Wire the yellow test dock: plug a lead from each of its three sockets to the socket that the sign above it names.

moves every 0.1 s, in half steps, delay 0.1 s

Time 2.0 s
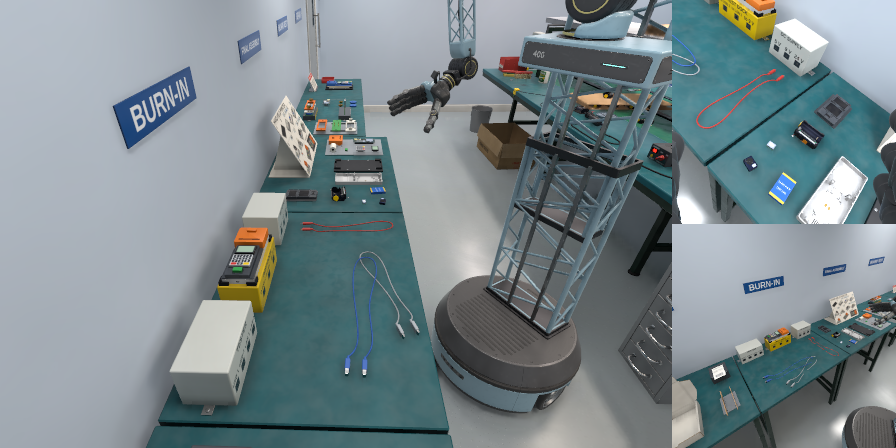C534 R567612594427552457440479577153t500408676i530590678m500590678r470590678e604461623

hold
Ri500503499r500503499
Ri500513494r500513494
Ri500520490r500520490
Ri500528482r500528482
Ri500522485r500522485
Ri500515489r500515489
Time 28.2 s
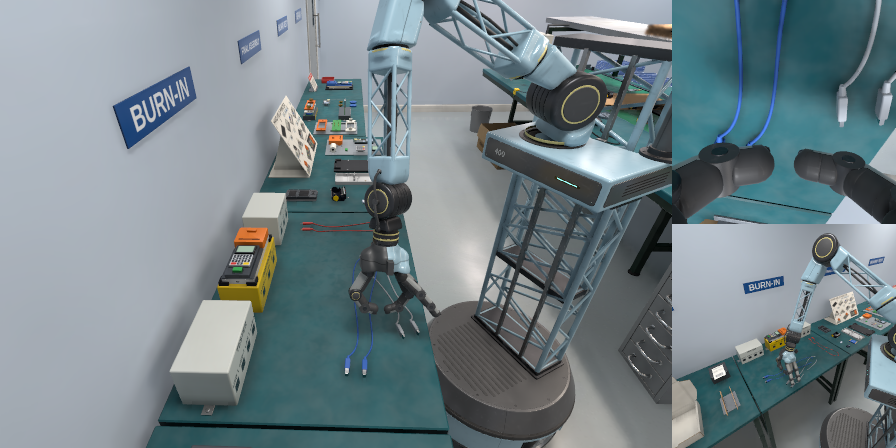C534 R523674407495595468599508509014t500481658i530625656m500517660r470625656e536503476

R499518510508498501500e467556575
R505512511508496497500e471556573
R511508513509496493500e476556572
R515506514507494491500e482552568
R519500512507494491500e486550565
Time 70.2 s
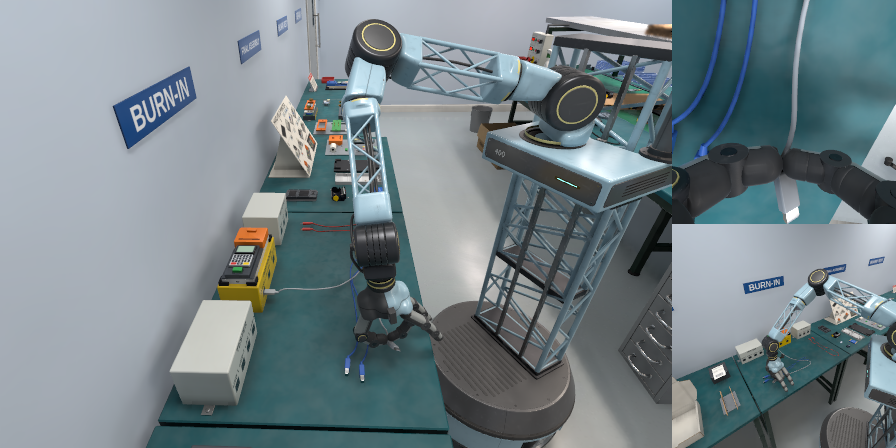C534 R526680392515599498597486520000t500487658i530610668m500509660r470610668e520541485

R465478492501538492500i500499501m500496498r500499501e498508514
R465482492501538490500t500502499i500497502r500497502e498510514
R463486490501538490500t500503498i500495503m500495497r500495503e498508514
R463492490501538492500i500493504r500493504e497514510
R461494491499538492500i500492505m500494497r500492505e497514512
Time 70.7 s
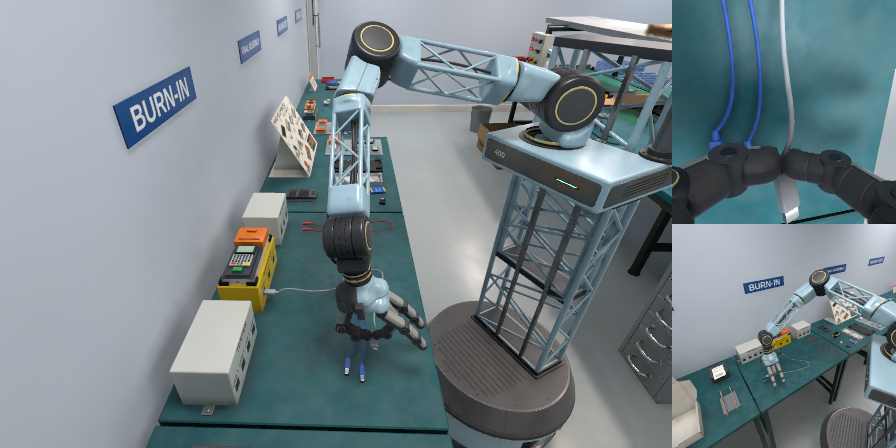C534 R517675390521598494597478487000t500487658i530607670m500509660r470607670e519543488

R461498491499538492500i500492504r500492504
R463500492497538492500i500493504r500493504
R463500490497536492500i500494503r500494503
R461502491497536492500
R461502491497538492500
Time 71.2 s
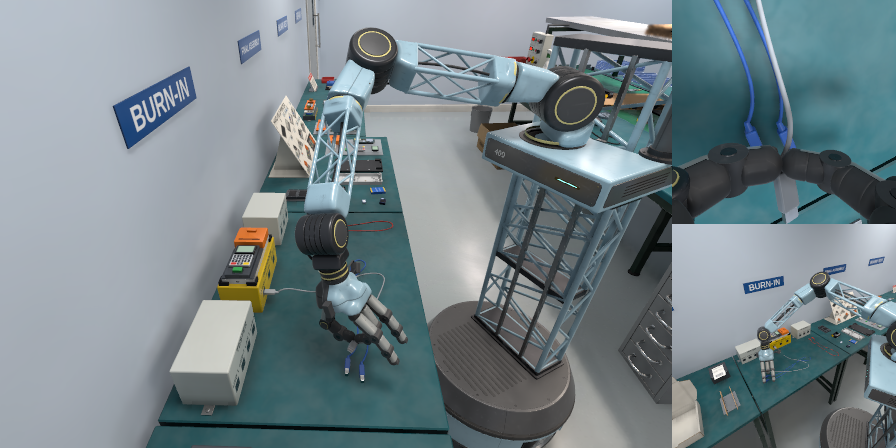C534 R507675387525596485585471457000t500486658i530597675m500508660r470597675e519546491

R463502492497538494500
R463502492495538493500e498516518
R463502492495538493500e498520520
R463504492493538493500e498516518
R463502490493538493500e500508516
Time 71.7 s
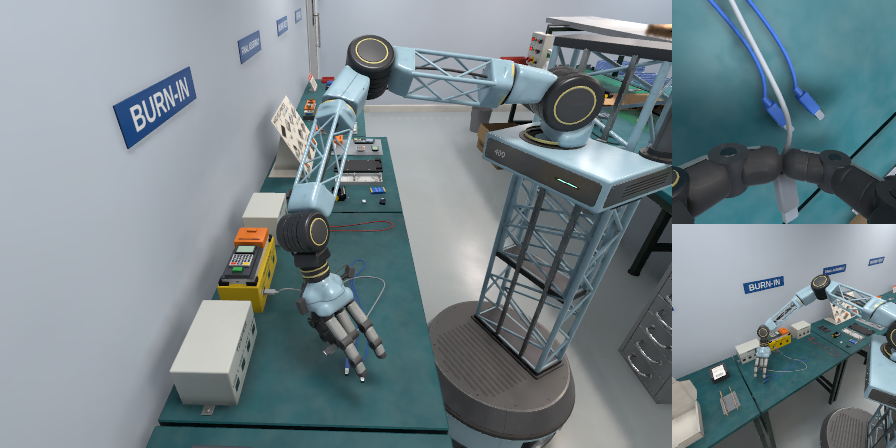C534 R497676385525593473564464432000t500486658i530596676m500508660r470596676e518550494

R465502490493538495500e500508516
R463502492493536495500
R463502492493536495500
R463500492493538495500
R465502492492538497500
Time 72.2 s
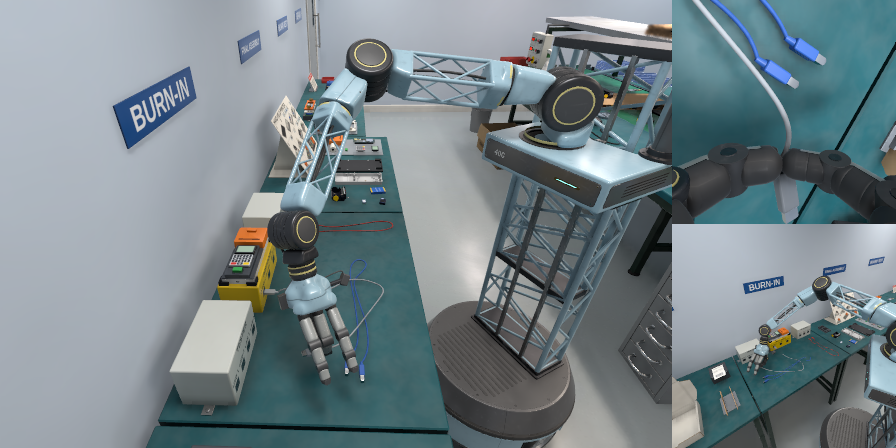C534 R488676382519590461537457418000t500486658i530596676m500508660r470596676e518552497

R463502492490538497500
R463506492490538497500
R461510491492536497500
R451518490492532499500
R441528489494526501500
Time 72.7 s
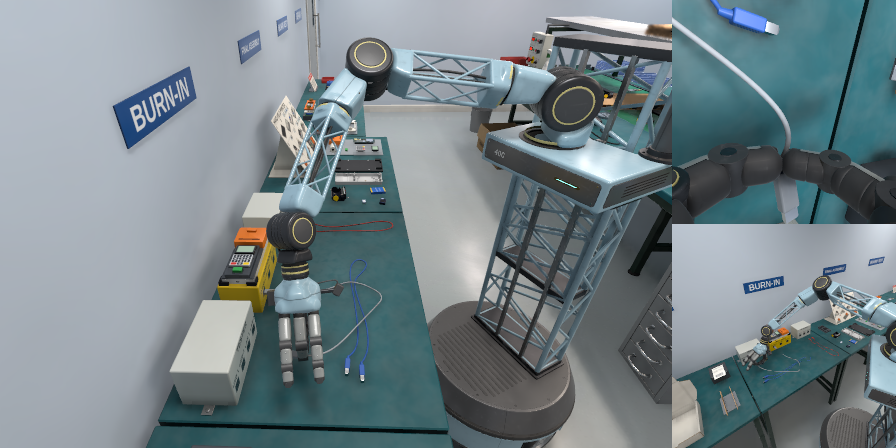C534 R478678379507587450507450414000t500486658i530596676m500508660r470596676e518552498

R438540495496516502500
R444544500
R453532503
R464516502m500495497
R478504499i500503499m500495498r500503499
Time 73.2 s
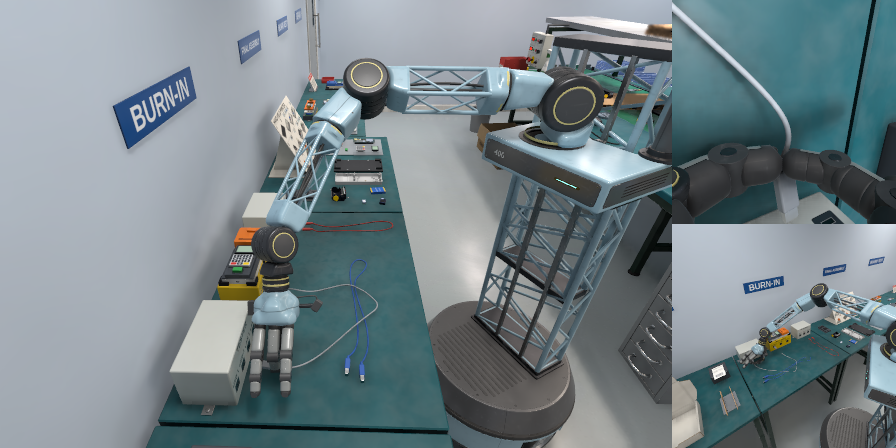C534 R463686378502585448499448415000t500486658i530596676m500508660r470596676e517563495

Rt500502499i500507497m500497498r500507497
R500500500i500509495r500509495
Ri500509495r500509495
Ri500507495r500507495
hold
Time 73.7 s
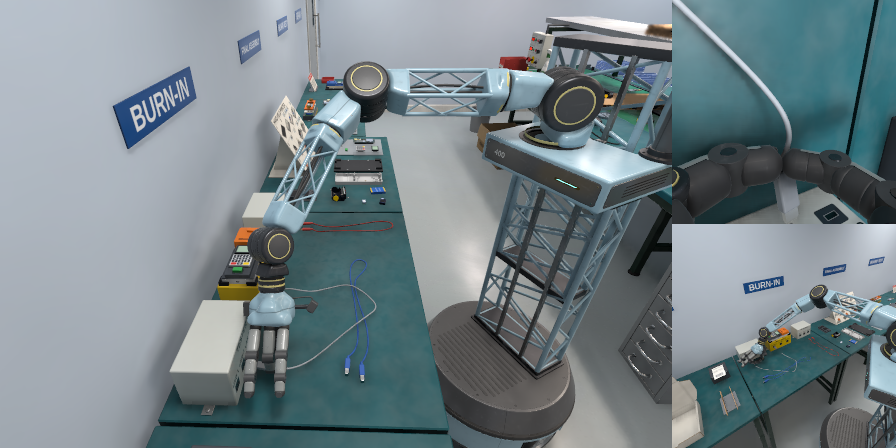C534 R462687378502585448499448415000t500486658i530605671m500508660r470605671e517565494

R498500502502502500500
R496498504502504502500i500503499r500503499
R494498503504504504500
R494498503503504506500
R494498501503504506500e501484494
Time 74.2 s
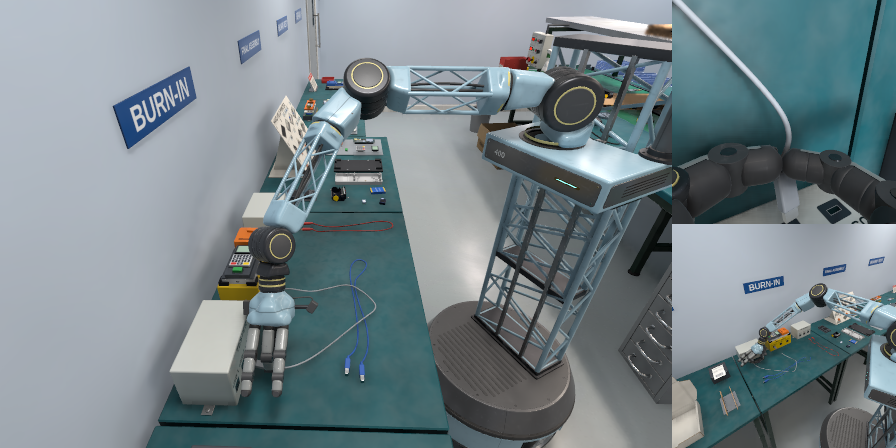C534 R461687379499586449498449414000t500486658i530611668m500508660r470611668e517563493

R492500501i500502498r500502498
R492500503
R490502501
R492500501i500499500r500499500
R492500499
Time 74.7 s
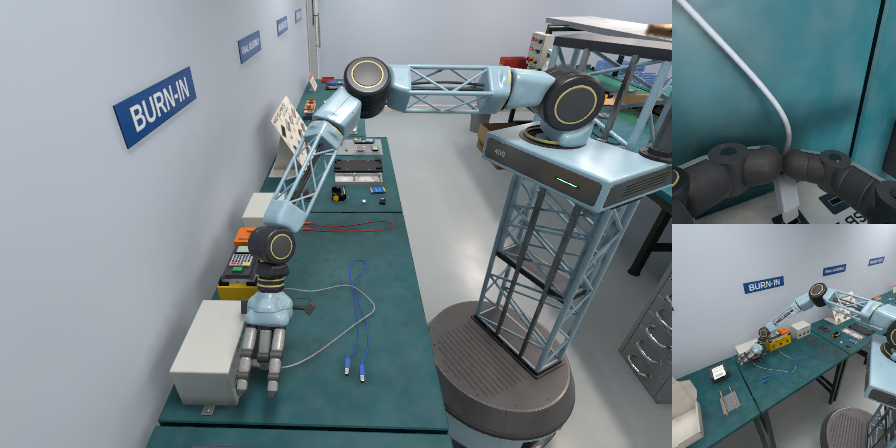C534 R458687379496587450498450413000t500486658i530612667m500508660r470612667e517562492

R492500499
R494502497
R494502497
R494502497
R494502499
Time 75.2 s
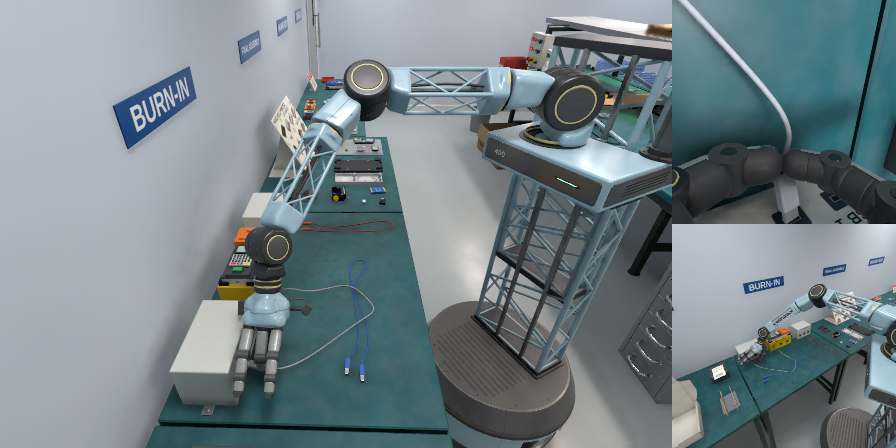C534 R457687379496587450498450413000t500486658i530610667m500508660r470610667e517563492

R496502500
R496502498
R496502498
R496500498
R494500499
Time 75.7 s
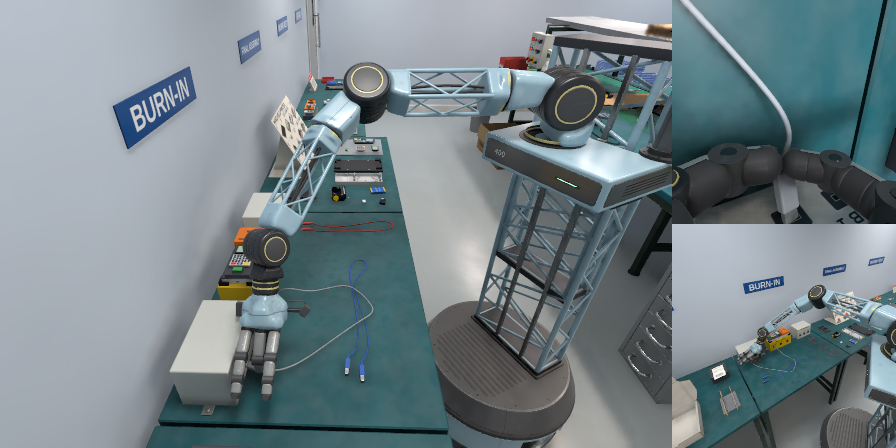C534 R456688378496587450498450413000t500486658i530610667m500508660r470610667e517565491

Ri500500501r500500501
R502500500i500498501m500496498r500498501
Ri500497502r500497502
Ri500496502r500496502
hold
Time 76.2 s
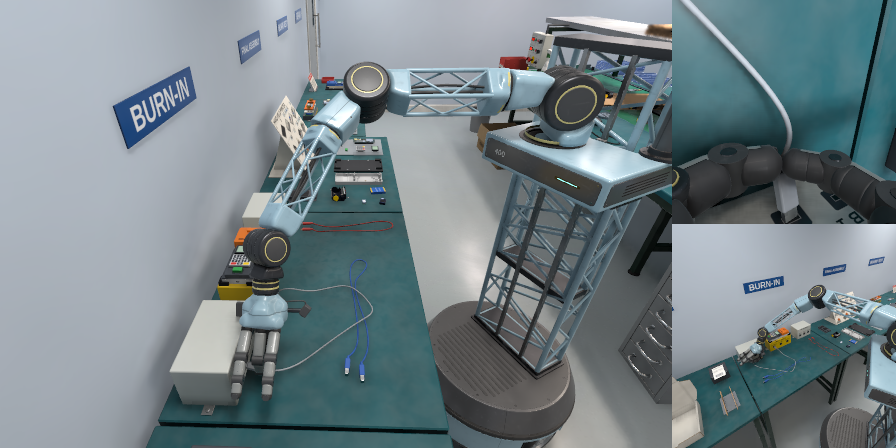C534 R456688378496587450498450413000t500486658i530608669m500508660r470608669e517565491

hold
hold
R500496500i500501500r500501500
R500494500500498502500i500502499r500502499
R500492500i500502499r500502499
R500492500500498502500
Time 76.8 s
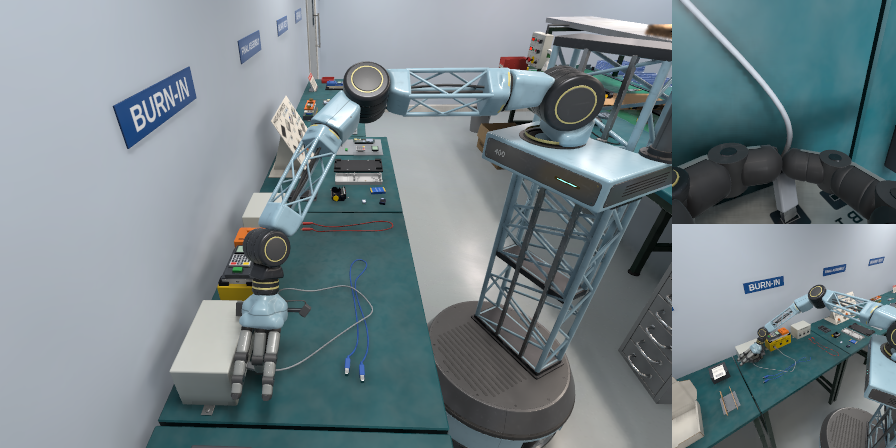C534 R456687378496587450498450413000t500486658i530608669m500508660r470608669e517564491

R500492500500498502500
R500490500500498504500
R500490500500498504500
R498492498502498504500t500503498i500498501r500498501
R498494498i500495503m500495497r500495503
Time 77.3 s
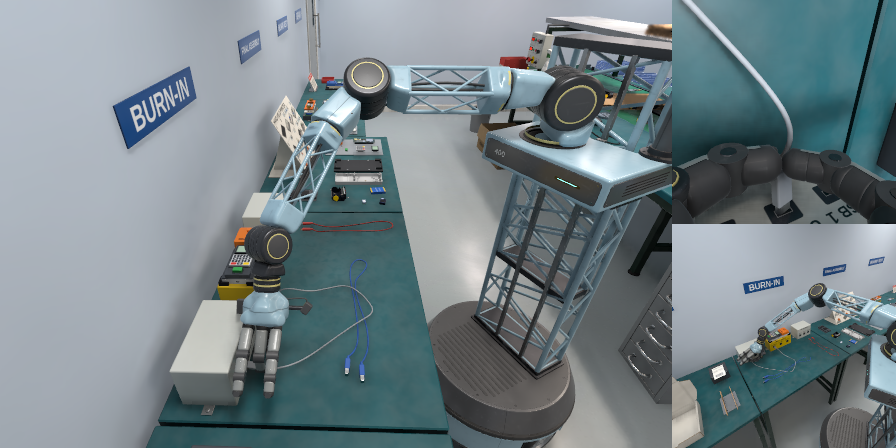C534 R456685378494586450501450414000t500486658i530609669m500508660r470609669e517562492

R498494498500498502500t500504498i500493504m500494497r500493504
R498494502500498502500i500492505r500492505
Ri500492504r500492504
Ri500494503r500494503
Rt500505497i500496502r500496502
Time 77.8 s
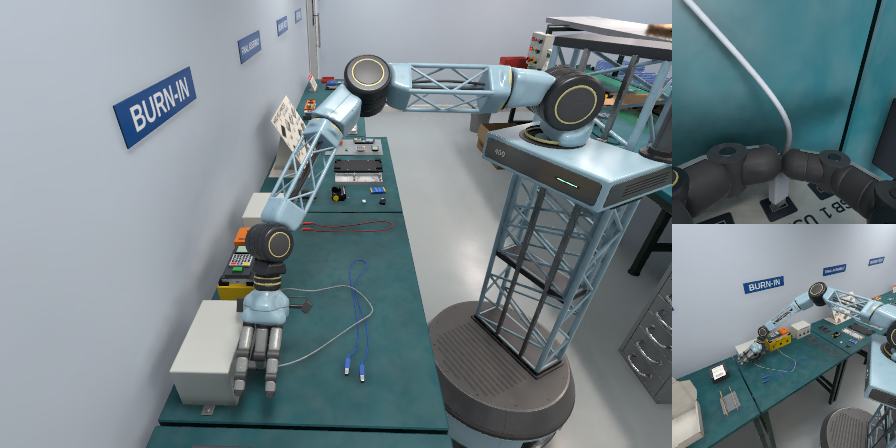C534 R456684378494586450503450413000t500486659i530600674m500508660r470600674e517561491

R498500500i500497501r500497501
hold
R496500498
R494498497
R492498497
